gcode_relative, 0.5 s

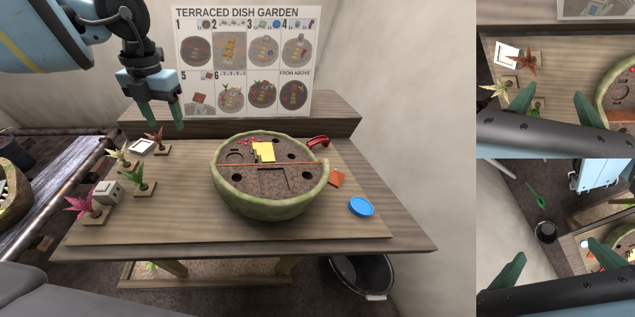R 276 -380 371, 0 0 -100, 0 100 0, 110. L 549 248 150, 0 0 -100, -6 -100 0, 67. Base. Head 9 46. Camera 238 12 378, 68 11 -72, 16 -99 0

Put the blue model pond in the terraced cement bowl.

T2 G91 G1 X14.6 Y103.5 Z-18.3 A0.2 B0.2 C-5.6 S67.1
